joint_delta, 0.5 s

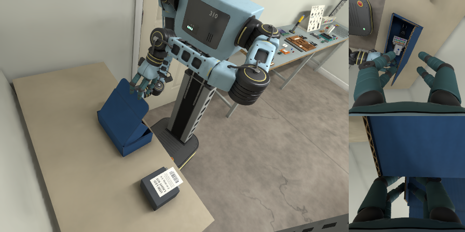R joints -21 1 -29 89 -112 -49 24, 444 -145 120, 95 -29 -7, 30 95 3, 0, tips 19 -7 131, 19 6 131, -19 7 130, -19 -6 130. L joints 85 22 -91 111 67 -85 -79, 435 -5 288, 30 -7 -95, 94 20 28, 45, tips 19 31 131, 19 -30 131, -19 -31 131, -19 30 131. Torso joints 840. Base. Camera 832 366 811, -59 -29 -75, -64 74 21

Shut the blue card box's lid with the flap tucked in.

R501501499499499498505500t501515492i499477486m499479488r499520488 L496341501202615507112504t500501500i500498500m500498500r500503500 B500500500
